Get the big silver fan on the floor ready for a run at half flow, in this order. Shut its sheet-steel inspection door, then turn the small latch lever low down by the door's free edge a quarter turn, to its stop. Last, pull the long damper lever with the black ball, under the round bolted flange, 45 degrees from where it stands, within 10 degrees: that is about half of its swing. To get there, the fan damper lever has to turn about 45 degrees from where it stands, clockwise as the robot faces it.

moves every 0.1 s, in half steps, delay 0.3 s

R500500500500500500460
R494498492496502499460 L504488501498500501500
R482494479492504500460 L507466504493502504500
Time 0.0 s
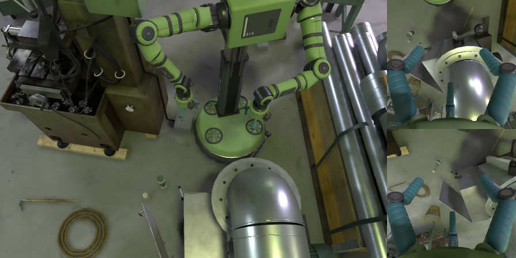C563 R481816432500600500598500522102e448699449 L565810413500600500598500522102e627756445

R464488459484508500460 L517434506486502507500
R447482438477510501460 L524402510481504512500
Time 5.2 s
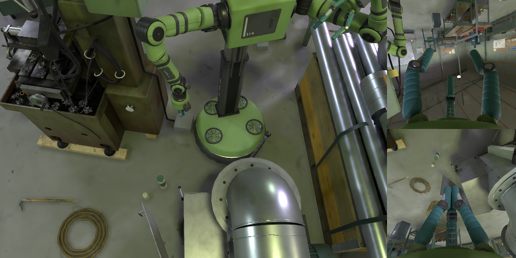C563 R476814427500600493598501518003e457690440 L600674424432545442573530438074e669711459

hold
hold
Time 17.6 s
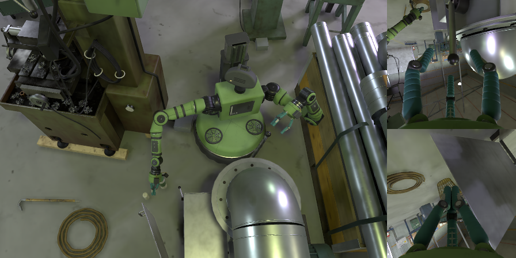C563 R419970366484564425596493474003e438890465 L600847424432545442573530438074e669884459

R462488458484510498500e514570491
R458480441480512499500e527580473
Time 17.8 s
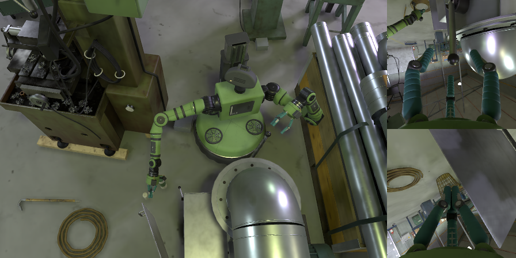C563 R415968362482559422595491471003e437897465 L600847424432545442573530438074e669884459

R447472420473514500500e547594447
R452464407469516499500e562596426
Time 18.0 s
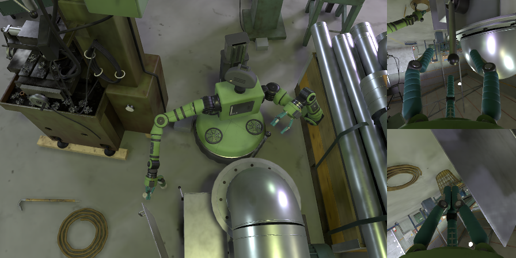C563 R412967359480556420594489469003e438903466 L600847424432545442573530438074e669884459

R470464407469516499500
R501470424475514500500
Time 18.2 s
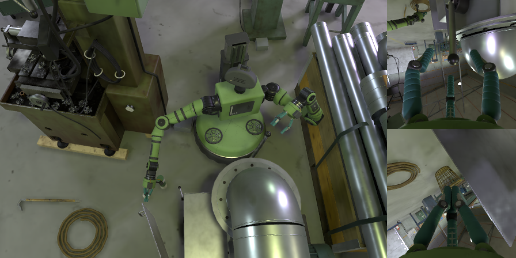C563 R409966354478552418593487466003e439909465 L600847424432545442573530438074e669884459

R524476448482510500500
R547484474487506501500e530556503
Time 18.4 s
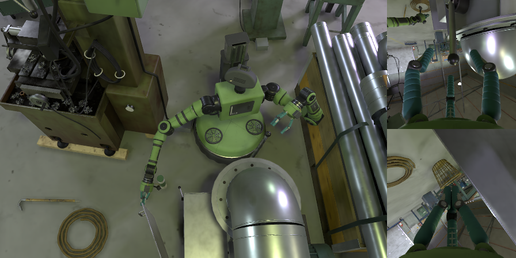C563 R405963347474545414592483464003e444917460 L600847424432546442573530438074e669884459

R567490503495502505500
R587494522500500508500
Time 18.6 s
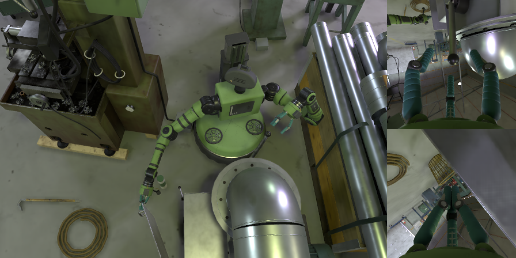C563 R405960341471539413590481461003e449922454 L600847424432546442573530438074e669884459

R608496529504498511500
R613498536506498512500
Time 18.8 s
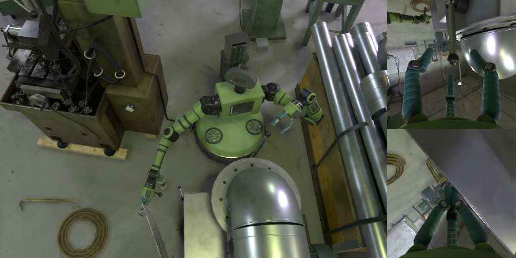C563 R408959339470537412590480460002e451925452 L600847424432545442573530438074e669884459

R616496539507498512500
R620496538507496512500
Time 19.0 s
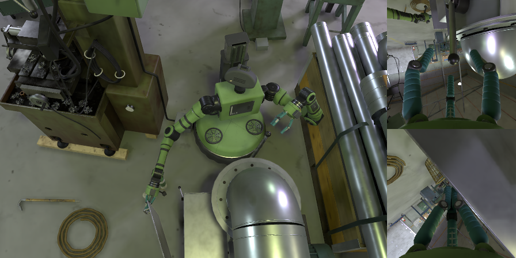C563 R416959341470536412590482461003e452931457 L600847424432545442573530438074e669884459

R624498533510496511500
R627500529510494511500
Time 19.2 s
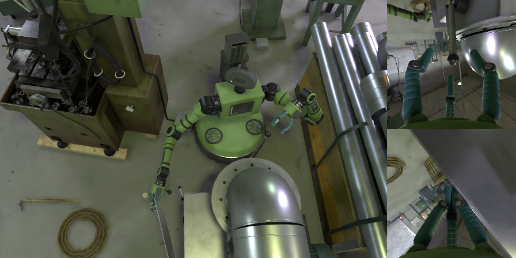C563 R425959344469537412591485462003e455938461 L600847424432546442573530438074e669884459

R628502524510494511500
R623502520508494510500
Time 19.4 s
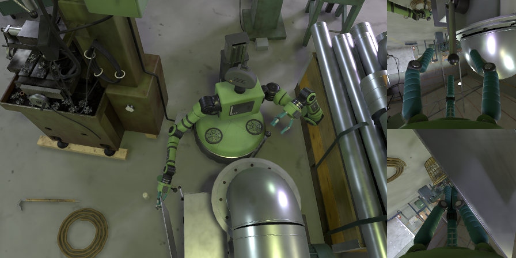C563 R434959346469538413592489462003e457942465 L600847424432546442573530438074e669884459

R607502515506496510500
R588500510506496508500
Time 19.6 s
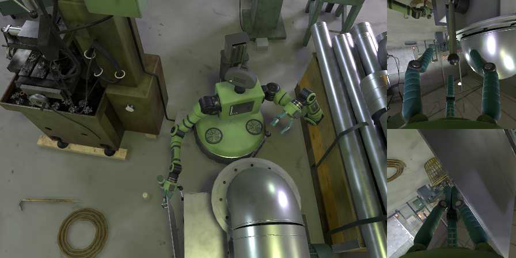C563 R444959349468540414592492463003e461946467 L600847424432546442573530438074e669884459

R569500506
R552500504503498505500e516506491
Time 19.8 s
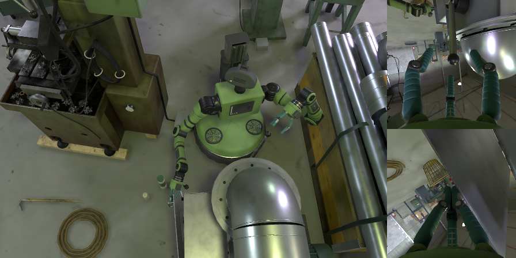C563 R454959350469541414593496464003e464949467 L600847424432546442573530438074e669884459

R541502501503498503500e512504494
R529500500
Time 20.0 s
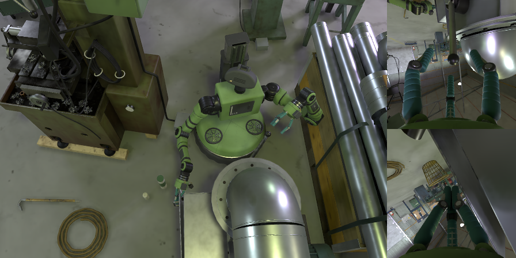C563 R460959351468541415594498465003e467952467 L600847424432546442573530438074e669884459

hold
hold
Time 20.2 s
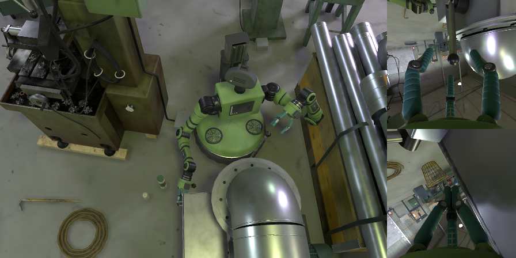C563 R465959351468542415594500465003e469953466 L600847424432546442573530438074e669884459

hold
R510504509503500505500 L499500498
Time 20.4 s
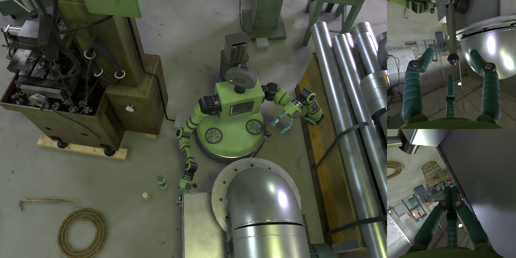C563 R466959351467542415593501464002e470953466 L600847424432546442573530438074e669884459

R506508518506506510500 L495498495500500502500
R496516534512514517500 L492496490
R485524546517522524500 L487494487
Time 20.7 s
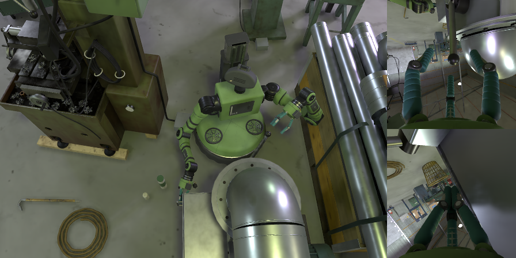C563 R466959351467542415593501464002e470953466 L600847424432546442573530438074e669884459

R475528556520528529500 L483494484500500502500
R476532558521530532500 L479494483
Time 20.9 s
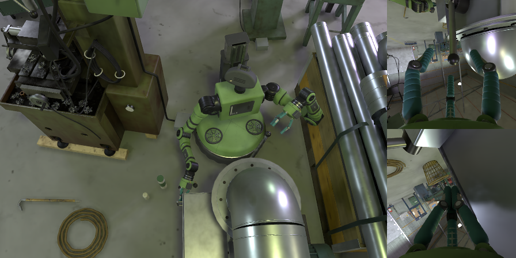C563 R466959353465543417593504463003e470953466 L600847424432545442573530438074e669884459

R476538558521532532500 L478496480499500504500
R479544555521532534500 L474496478
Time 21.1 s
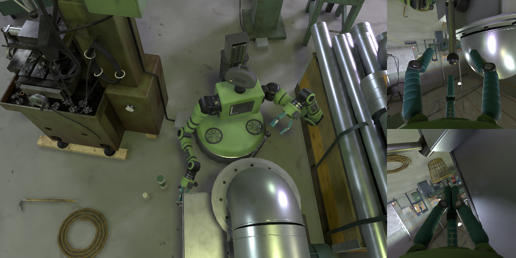C563 R465961357457544421590512458003e471954467 L599847423432545442573531438074e668884458

R481552547521532534500 L473500473499500504500
R486556542521530534500 L473502473
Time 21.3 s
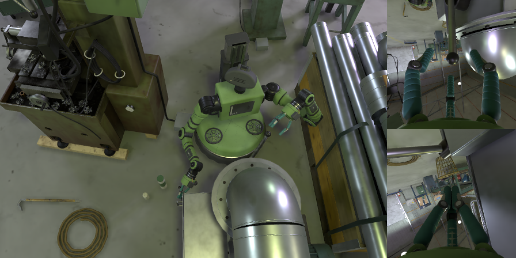C563 R463964361447544427585522452003e473956467 L597846421432545442572531438074e667884457

R490556533521530532500 L475504474499500504500
R494554525518526529500 L476508478
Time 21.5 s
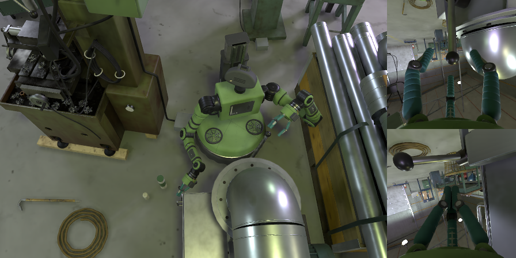C563 R461967366437543435578533446003e475957468 L595846420431544442572532438074e666883456

R496552518504516526500e523506489 L478510480501500504500
R496554509488504524500 L479510483
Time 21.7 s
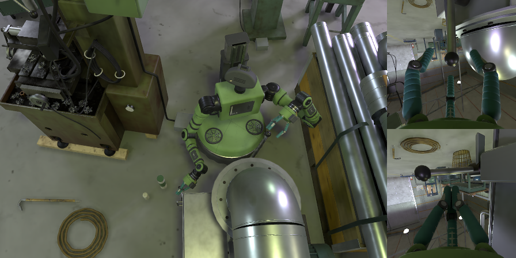C563 R460972369428540443570543442003e478958467 L593846417431543442572532438074e665884455

R494558499476494525500 L481508485499500504500
R494574488472488524500 L481508483
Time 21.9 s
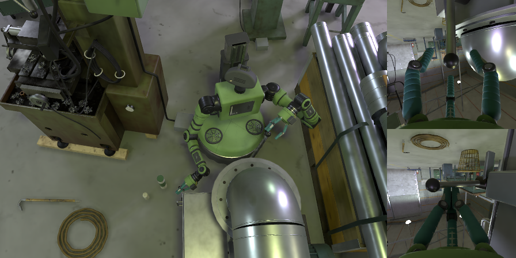C563 R460976371421537451562551440003e482959466 L591847415430543442571533438074e664884454

R494594474472484524500 L482512479
R495598458474482525500 L480512479
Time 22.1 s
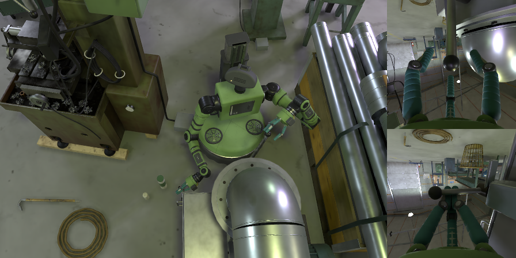C563 R459977371418528450557552437002e483959465 L589847415430542442571534438074e663885453

R496584446474484523500 L484510482
R497566442479486520500 L484508482
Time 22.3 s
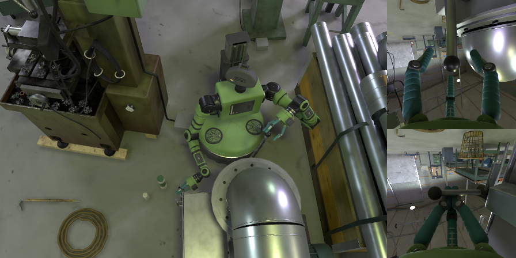C563 R459980371418517446555551433002e483960466 L589848414430541442571534438074e662885452

R504550446487490511500 L485508484
R512536449 L487508485
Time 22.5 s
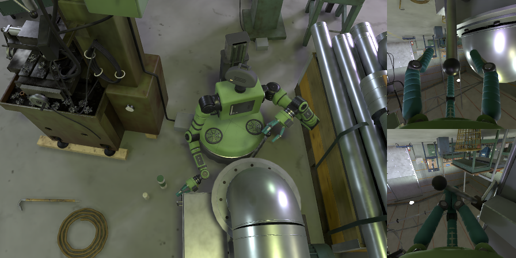C563 R459985368420505441554548431002e484960465 L587848413430540442571534438074e662886452

R515526460 L491506488
hold
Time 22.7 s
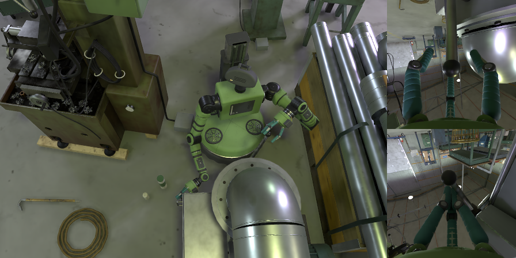C563 R459988364421495438553547429002e487959460 L586849412430540442571534438074e661886451

R518520477
hold
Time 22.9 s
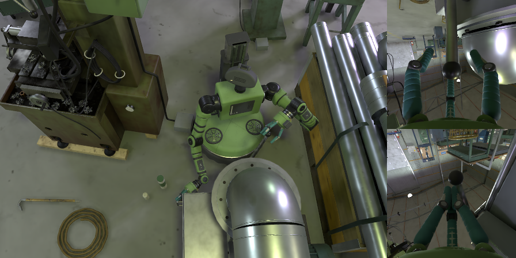C563 R458990362422493438553546429002e490958456 L586849412430541442571534438074e660886451

hold
hold
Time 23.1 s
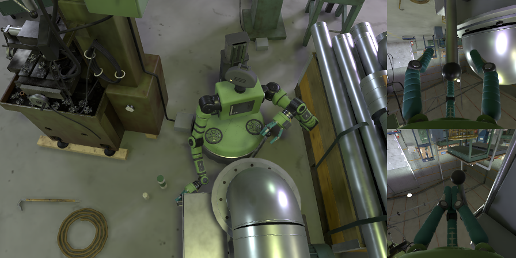C563 R458990361422493438553546429002e491958455 L585849411430541442571534438074e660887451

hold
hold
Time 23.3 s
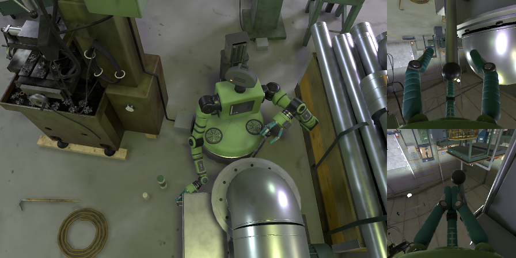C563 R458990361422493438553547429002e491958454 L585849411430541442571534438074e660887451

L496504491
L496506489
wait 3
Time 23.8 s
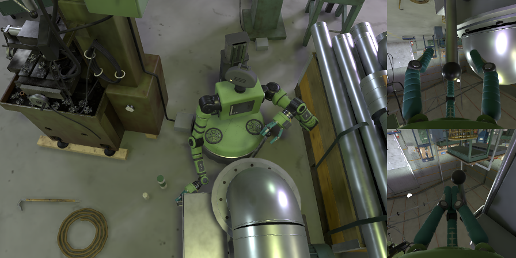C563 R458990360422493438553547429002e491958454 L585849411430541442571534438074e660886451

hold
R512514494503496497512 L497504493502500500460
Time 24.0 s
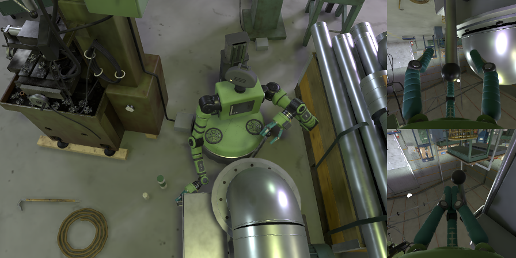C563 R458990360422493438553547429002e491958454 L585850411430541442571534438074e660887450

R506508510 L497504493502500500460
R502500537 L497502493502500500460
R500494564 L497500497500500498460
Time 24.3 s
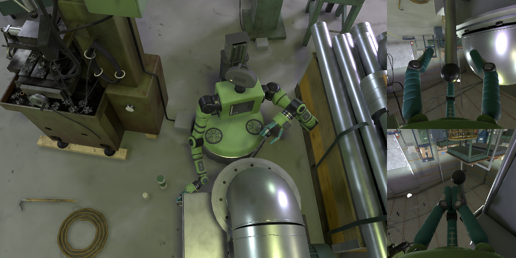C563 R458990360422493438553547429002e491958454 L585850411430541442571534438074e660887450

R496484587 L486494497500500492467
R488476604 L470490497500500484500
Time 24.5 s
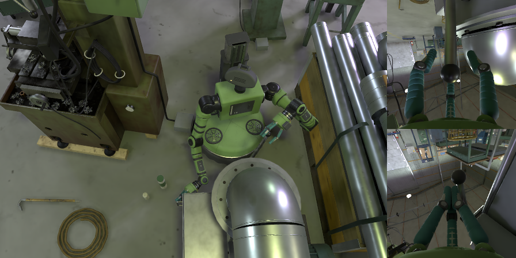C563 R458990361423493437554547430006e490958456 L585850410430541442571534438053e660887450

R490478604 L446484496500500471500
R491482601 L423480495501500461500
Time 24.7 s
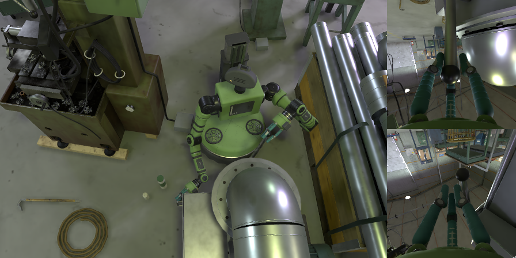C563 R459990365424495436555547431014e487959461 L585850410429541442571534438033e660887450

R493484583 L412482492500498455500
R493490564 L403486492501498451500
